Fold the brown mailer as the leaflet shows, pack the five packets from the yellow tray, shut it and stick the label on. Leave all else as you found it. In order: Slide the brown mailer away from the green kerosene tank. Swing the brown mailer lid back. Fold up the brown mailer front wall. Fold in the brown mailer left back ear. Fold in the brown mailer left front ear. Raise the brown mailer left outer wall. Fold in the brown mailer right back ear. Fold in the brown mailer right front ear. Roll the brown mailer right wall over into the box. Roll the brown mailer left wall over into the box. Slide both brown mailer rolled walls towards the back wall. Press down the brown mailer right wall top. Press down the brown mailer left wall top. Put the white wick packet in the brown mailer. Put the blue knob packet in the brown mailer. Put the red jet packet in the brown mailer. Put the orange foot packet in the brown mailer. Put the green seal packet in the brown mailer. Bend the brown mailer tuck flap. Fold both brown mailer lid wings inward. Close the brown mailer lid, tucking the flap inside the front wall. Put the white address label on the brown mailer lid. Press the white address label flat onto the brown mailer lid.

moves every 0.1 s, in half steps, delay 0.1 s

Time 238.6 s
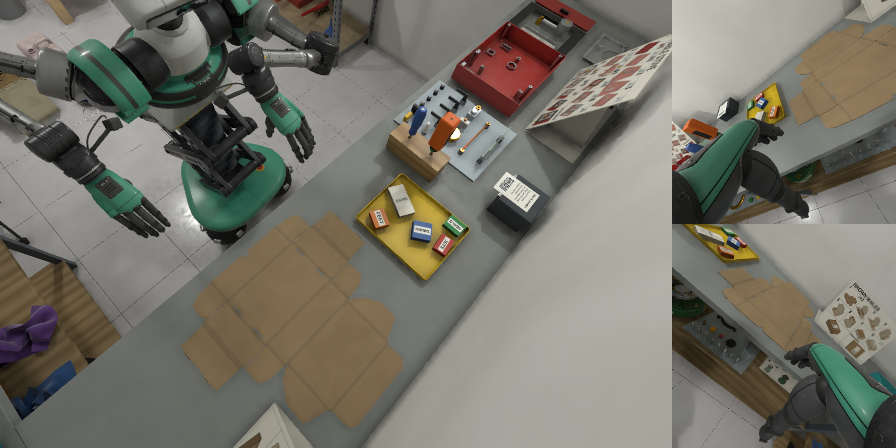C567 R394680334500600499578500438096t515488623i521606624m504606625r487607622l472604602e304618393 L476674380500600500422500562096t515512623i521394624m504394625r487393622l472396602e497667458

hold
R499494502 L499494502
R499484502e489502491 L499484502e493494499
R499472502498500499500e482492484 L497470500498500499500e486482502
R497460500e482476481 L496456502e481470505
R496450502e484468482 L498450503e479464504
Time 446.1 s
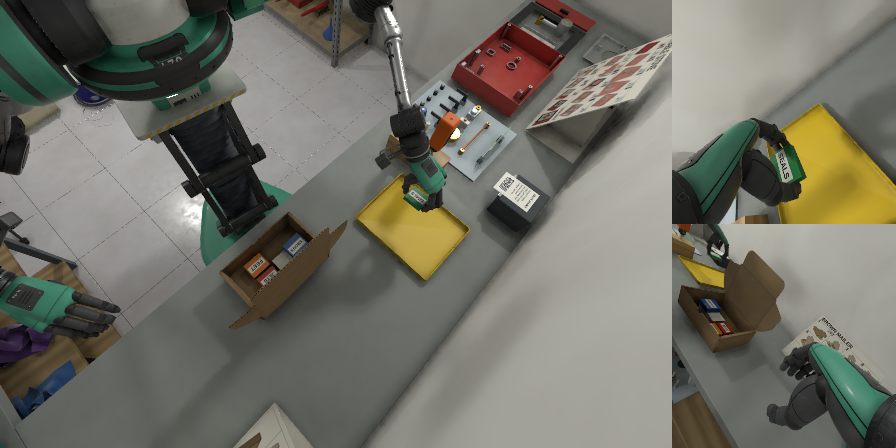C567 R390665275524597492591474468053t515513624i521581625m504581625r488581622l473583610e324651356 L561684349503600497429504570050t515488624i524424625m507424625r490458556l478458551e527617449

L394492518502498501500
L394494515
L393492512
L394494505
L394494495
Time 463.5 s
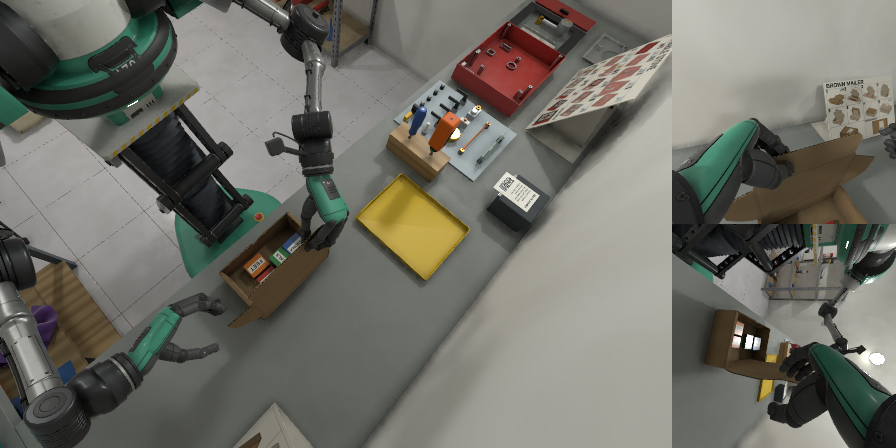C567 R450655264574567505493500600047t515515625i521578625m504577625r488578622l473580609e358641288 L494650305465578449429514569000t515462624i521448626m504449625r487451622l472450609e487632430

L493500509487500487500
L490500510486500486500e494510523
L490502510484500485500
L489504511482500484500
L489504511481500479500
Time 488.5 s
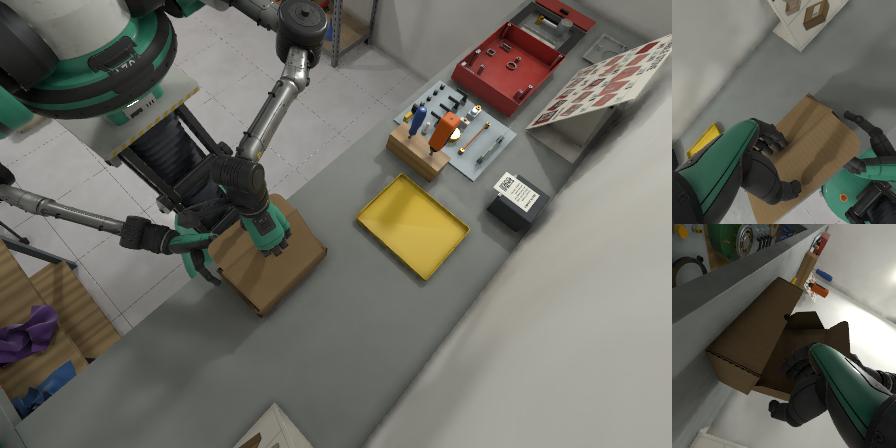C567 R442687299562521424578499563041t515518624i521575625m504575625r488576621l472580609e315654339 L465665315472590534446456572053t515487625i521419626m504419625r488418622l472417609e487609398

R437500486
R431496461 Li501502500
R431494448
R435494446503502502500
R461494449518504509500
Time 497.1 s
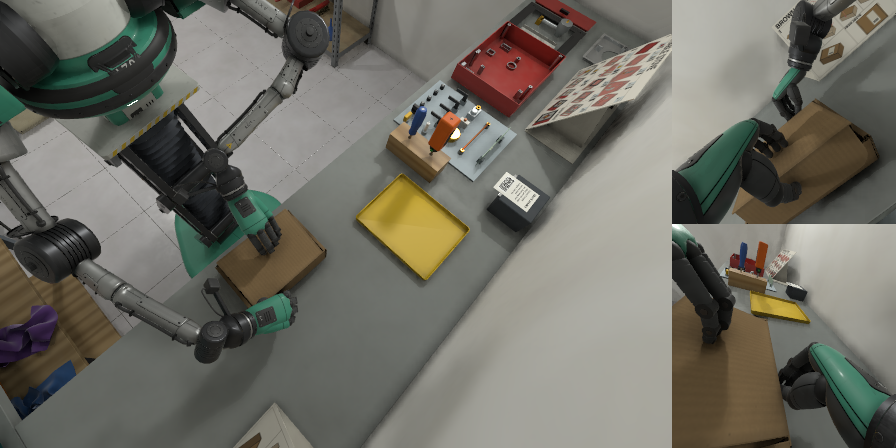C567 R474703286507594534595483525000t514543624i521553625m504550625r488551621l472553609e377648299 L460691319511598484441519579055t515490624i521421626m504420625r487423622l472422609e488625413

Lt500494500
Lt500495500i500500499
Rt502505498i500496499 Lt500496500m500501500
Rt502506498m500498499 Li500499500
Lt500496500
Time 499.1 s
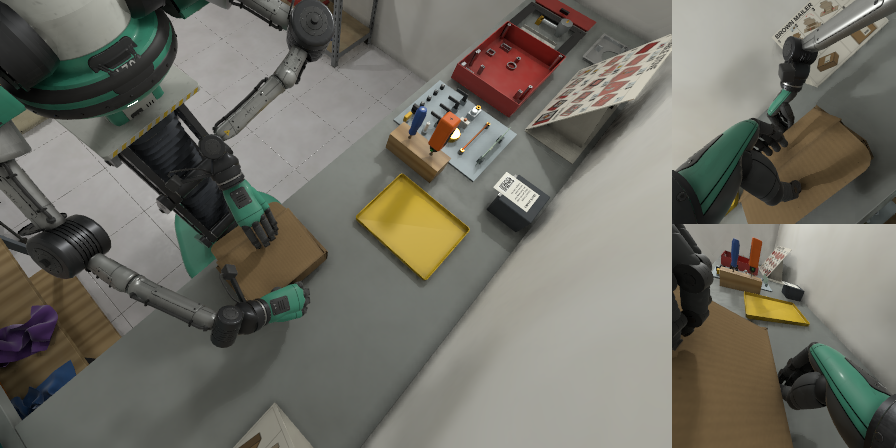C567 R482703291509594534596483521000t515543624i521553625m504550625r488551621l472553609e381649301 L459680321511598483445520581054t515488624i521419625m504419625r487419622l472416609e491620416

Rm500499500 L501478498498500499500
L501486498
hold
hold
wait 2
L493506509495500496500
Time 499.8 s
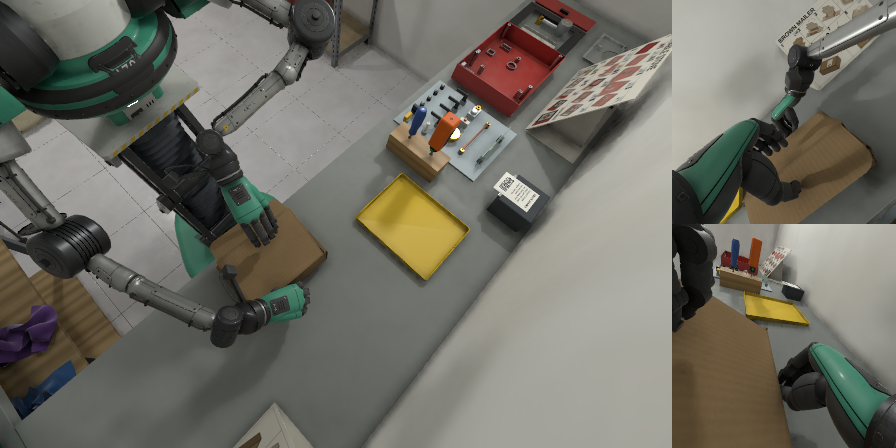C567 R482703291509594534596483521000t515542624i521553625m504550625r488551621l472553609e381649301 L459677320511598483445521581054t515488624i521419625m504419625r487419622l472416609e492619416

L485512516491500493500e499510507
L485512516
L491510511500500500500
L495510506496500499500
L499510502488500493500
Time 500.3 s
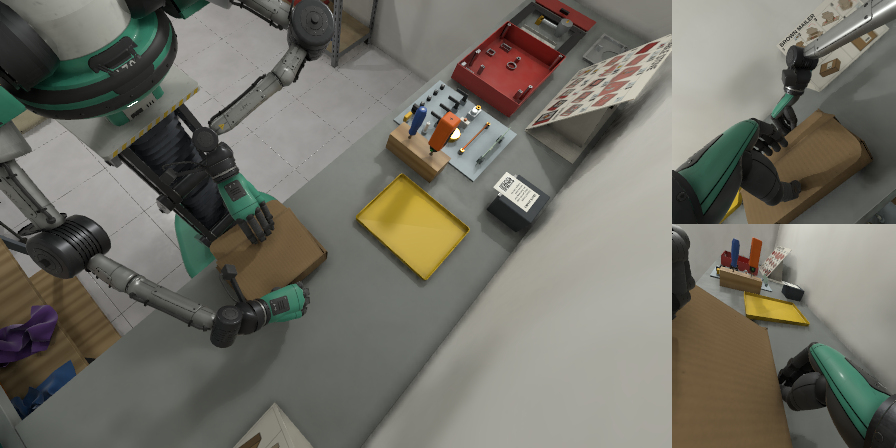C567 R482703291509594534596483521000t515542624i521553625m504550625r488551621l472553609e380649301 L457680323514597479446525580054t515488624i521419625m504419625r487419622l472416609e491620417

L500512500483500489500
L503512500483500489500
L504508498488500493500t500499500
L505504494492500494500
L506504492494500495500
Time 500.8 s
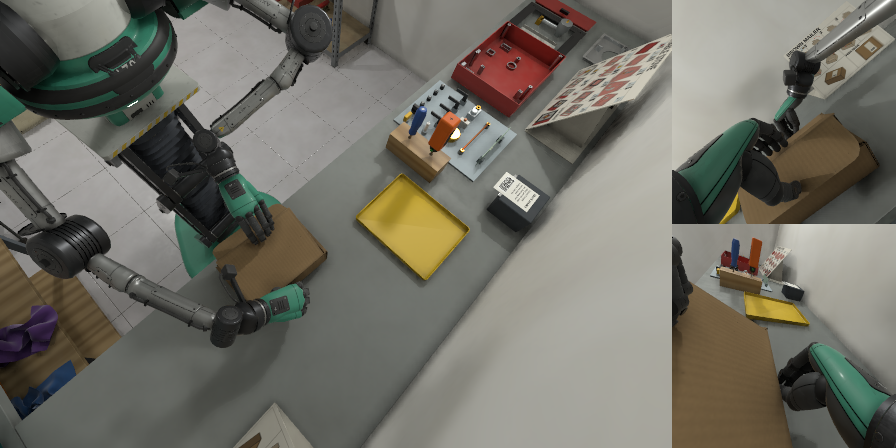C567 R482703291509594534596483521000t515542624i521553625m504550625r488551621l472553609e380649301 L457682323521592468448539576054t515488624i521419625m504419625r487419622l472416609e490624419

L506504492495500496500
L509500492t500497500
L509496492
L510494490t501496500e502490494
L509494492502500501500t501495500
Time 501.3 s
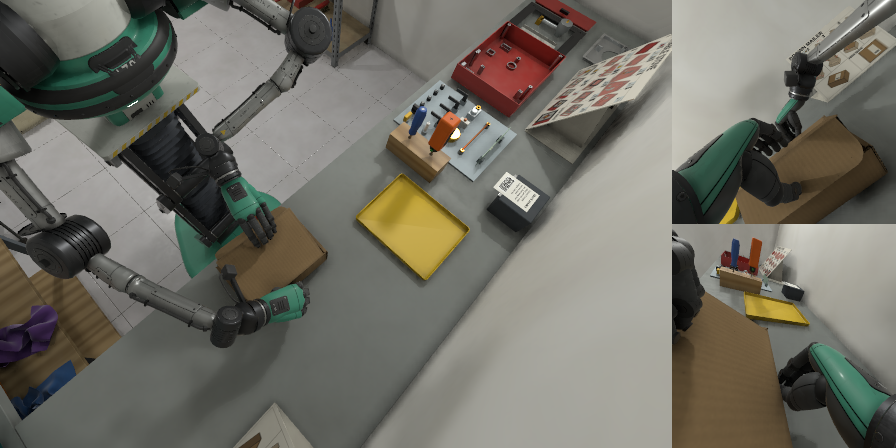C567 R482703291509594534596483521000t514542624i521553625m504550625r488551621l472553609e381649301 L459682321523591465449542575056t515490624i521419625m504419625r487419622l472416609e490625418

L507494491505500504500
L509496489505500504500t500494500
L509496489505500504500
L509496489505500504500t500493500
L509496489508500503500
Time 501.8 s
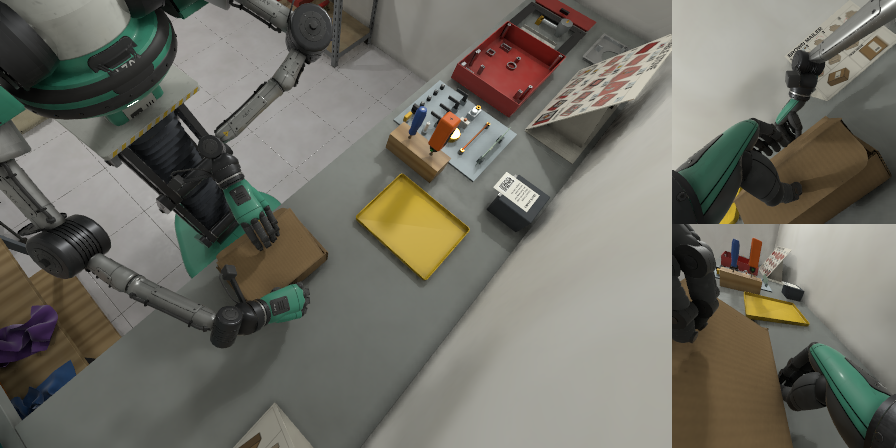C567 R482703291509594534596483521000t514543624i521553625m504550625r488551621l472553609e381649301 L461681319521593468448538577056t515490624i521419625m504419625r487419622l472416609e490623417

L509498489509500505500t500492500
L506498492t500492500
Lt500491500
hold
Lt500491500
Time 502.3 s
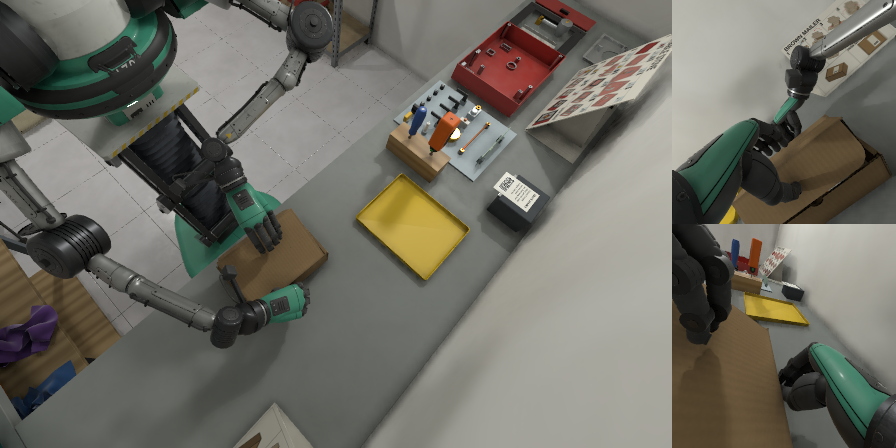C567 R482703291509594534596483521000t514543623i521553625m504550625r488551621l472553609e381649301 L462681317518595473447532578055t515489625i521419625m504419625r487419622l472416609e491621416

hold
hold
hold
hold
L507504495505500504500t501493499
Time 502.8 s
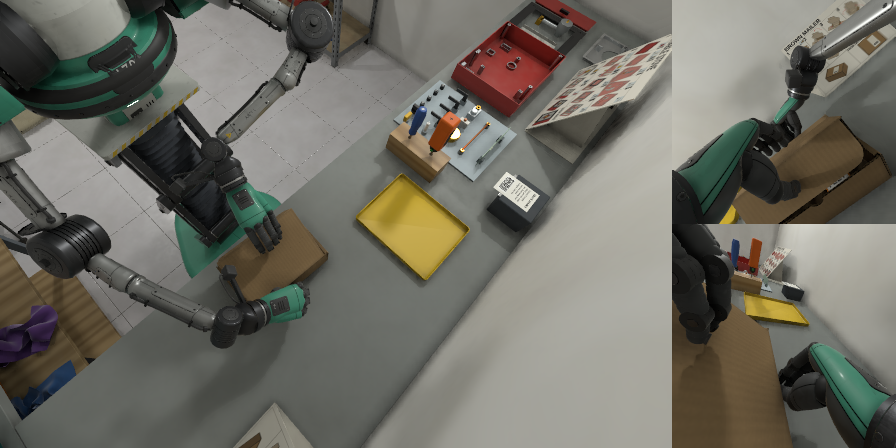C567 R482703291509594534596483521000t514543623i521553625m504550625r488551621l472553609e381649301 L462681317518595473447532578053t515487625i521419625m504419625r487419622l472416609e491621416

L509506492509500507500
L509506489512500507500
L509506489511500506500
L507506491506500505500
L506506492505500504500
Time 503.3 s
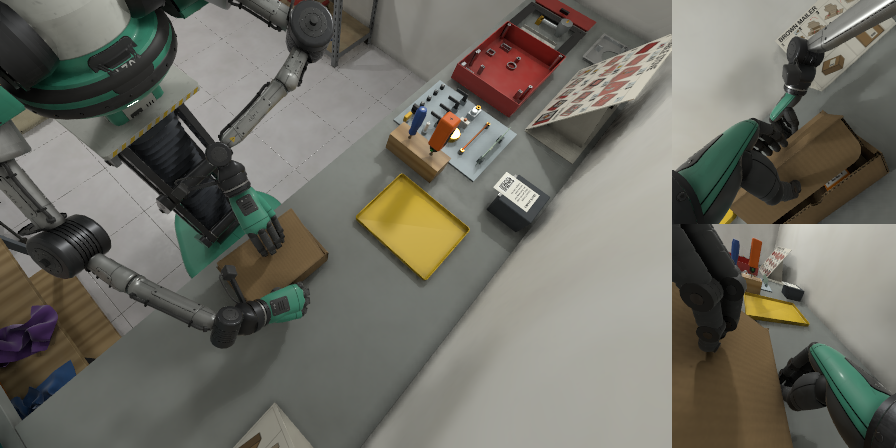C567 R482703291509594534596483521000t514543623i521553625m504550625r488551621l472553609e381649301 L463682316512597481445523581053t515487624i521419625m504419625r487419622l472416609e491620414

L506506492505500504500e500492490
L506506492506500502500
L507506491506500502500t501494500
L508506493503500502500
L504508498
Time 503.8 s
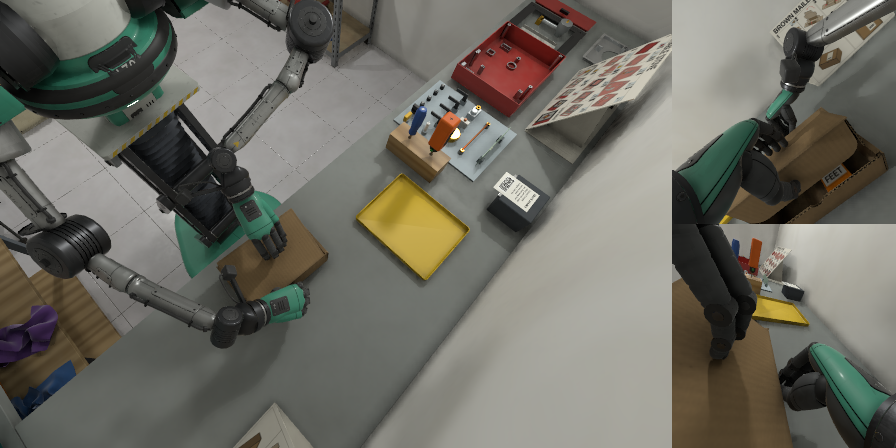C567 R482703291509594534596483521000t514543623i521553625m504550625r488551621l472553609e381649301 L464683314509599486445517582053t515487624i521419625m504419625r487419622l472416609e491618412

L500512503497500498500
L496514505494500495500
L495512506492500494500
L495512506492500494500
L496512505494500495500
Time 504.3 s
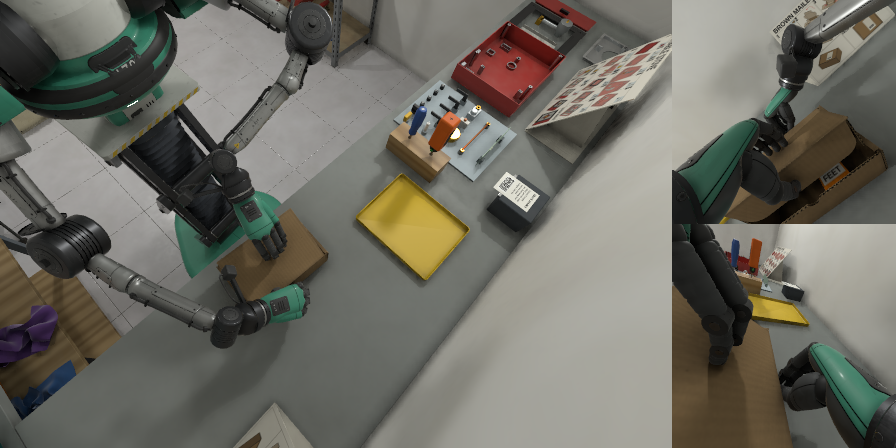C567 R482703291509594534596483521000t514543623i521553625m504550625r488551621l472553609e381649301 L464686315511598483445520581053t515487624i521419625m504419625r487419622l472416609e490620413

L498510503495500496500t500494500
hold
Li500501500m500501501
hold
L500502500t500495499i500502500
L498506503497500500500
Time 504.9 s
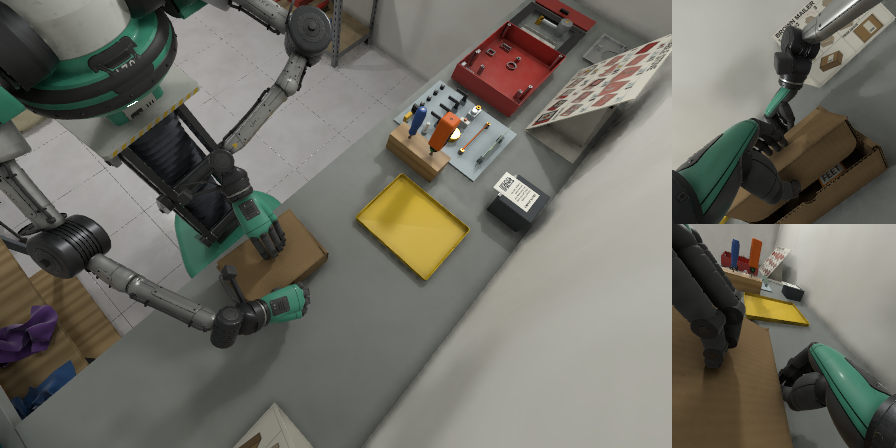C567 R482703291509594534596483521000t514543623i521553625m504550625r488551621l472553609e381649301 L463687316513597480446524580054t515487625i521418625m504418625r487419622l472416609e490622414

L495512506494500498500
L493516509495500496500m500502500
L493516509497500498500t500494500
L495516506503500502500
L496514502512500507500i500503500m500505499
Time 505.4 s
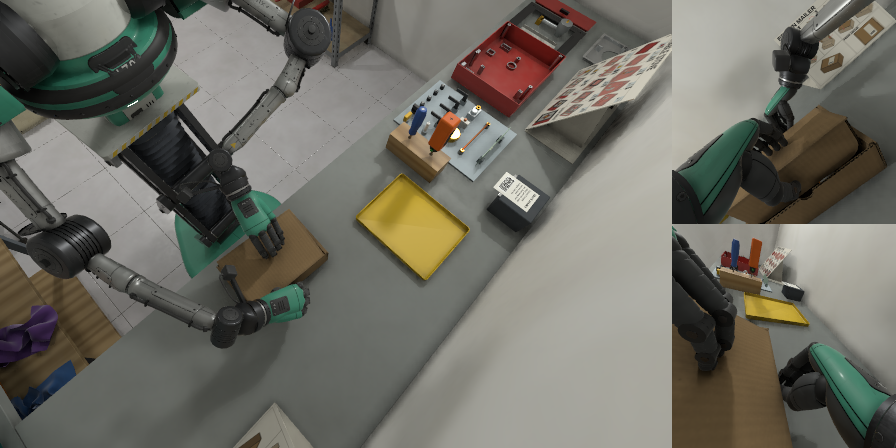C567 R482703291509594534596483521000t514543624i521553625m504550625r488551621l472553609e381649301 L462689317515596476446529579056t515488624i521418625m504416626r487419622l472416609e489624415

L497512500518500512500e502486484
L497510500518500512500t500492500i500503500m500506499e502484484
L499508502513500510500m501507499
L499506502506500505500i500503500
Lt500491499m501508499
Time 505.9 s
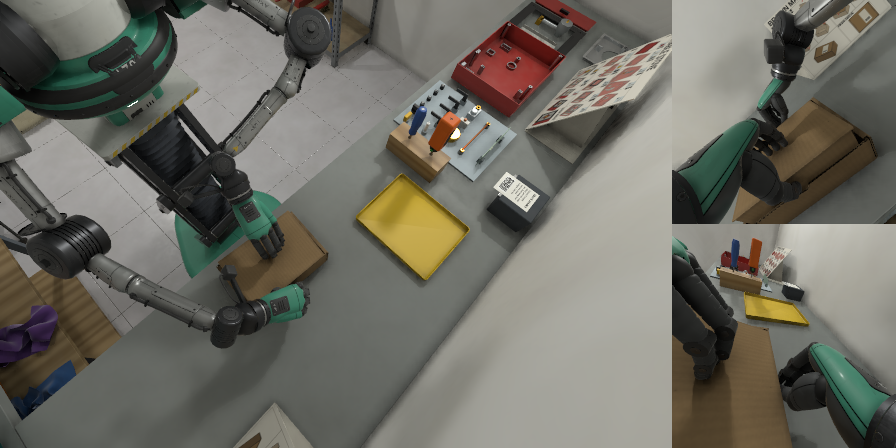C567 R482703291509594534596483521000t514543624i521553625m504550625r488551621l472553609e381649301 L462691317508599486444516581057t515489625i521419625m504416625r487419622l472416609e489622413

hold
L498506503t500490499m500508500
L496508512
L494508523i500504500m500509500
L495510526503500502500i500502500
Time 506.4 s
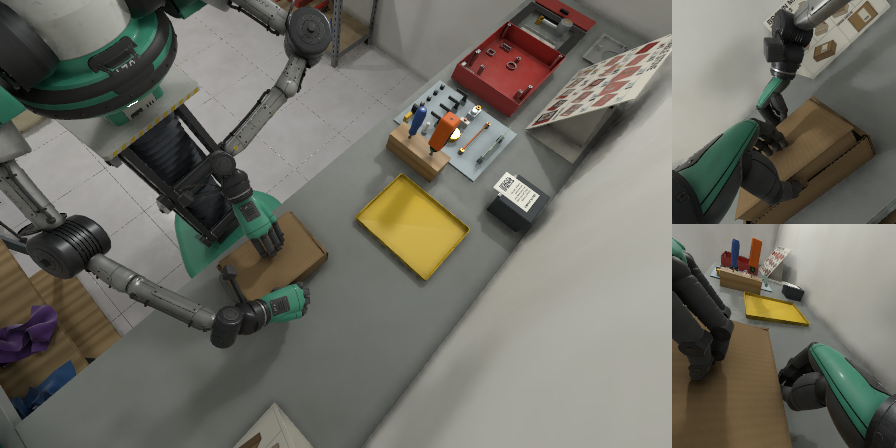C567 R482703291509594534596483521000t514543624i521553625m504550625r488551621l472553609e381649301 L461691319508599487444516582051t516485624i521421625m504419625r487419622l472416609e489622413

L494510523t499495499i500499500
L496508515503500502500t499501500i500497500
Lt500506501m500501500
Lt500507501m500499500
L500500500500500500500t500506500
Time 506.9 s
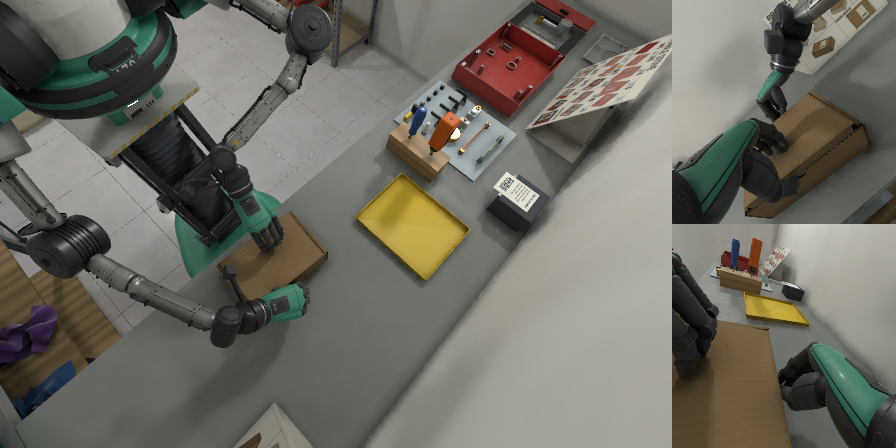C567 R482703291509594534596483521000t515542624i521553625m504550625r488551621l472553609e381649301 L461692322507599488444514582047t515483624i521419625m504424625r487419622l472416609e490623416

Lt500503500m500498500
Lm500497500
Lm500496500
hold
L497502500
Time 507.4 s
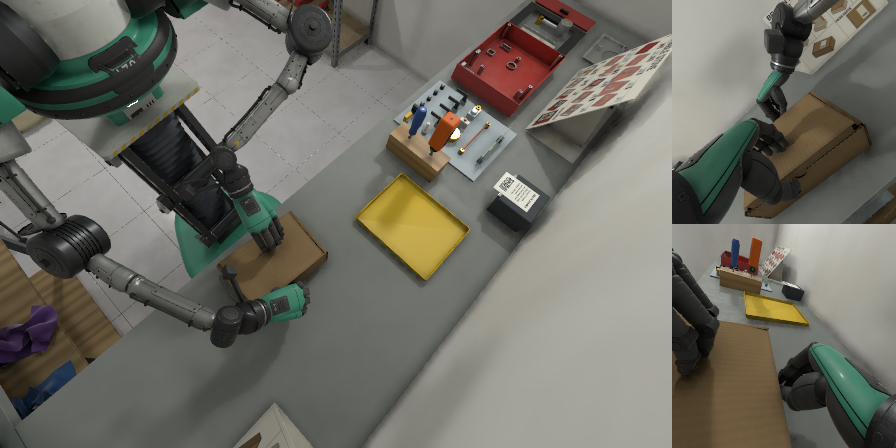C567 R482703291509594534596483521000t515542624i521553625m504550625r488551621l472553609e380649301 L461692322507599487444514582053t515487624i521419625m504420625r487419622l472416609e490623416

R503500502 L496510502501500498500
L495516503
L495520503m500500501
L496518502502500501500
R500498500 L498512503
